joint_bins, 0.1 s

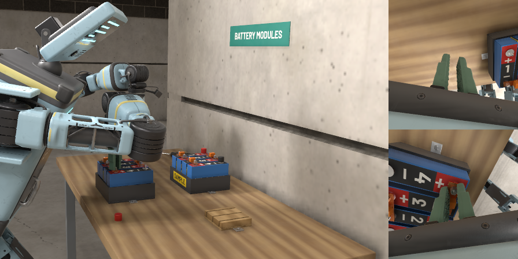R joints 108 -2 -81 113 85 -102 156, 300 74 120, -1 0 -100, -68 -73 0, 14. L joints 141 82 -97 126 -77 101 -143, 369 385 197, -1 0 -100, -15 -99 0, 13. Torso joints 401. Base. Camera 366 -1360 495, 13 98 -17, 99 -13 3

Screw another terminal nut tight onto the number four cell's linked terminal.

136 128 126 128 135 133 128 33 128 128 128 128 128 128 128 31 128 128 128 128
